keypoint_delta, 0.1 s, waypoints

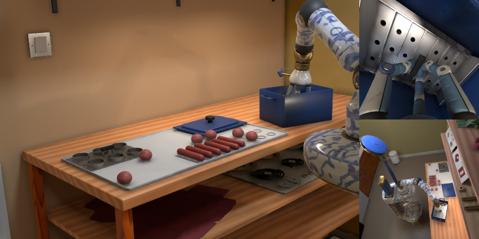R 473 437 1914, -6 99 13, 92 1 38, 5, tips 0 -18 146, 6 4 145, -4 4 145. Base. Camera 505, -1 25 97, 100 4 0

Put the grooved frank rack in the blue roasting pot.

R500501499495499499506499503t500519489i478487483m522485481 B500499500
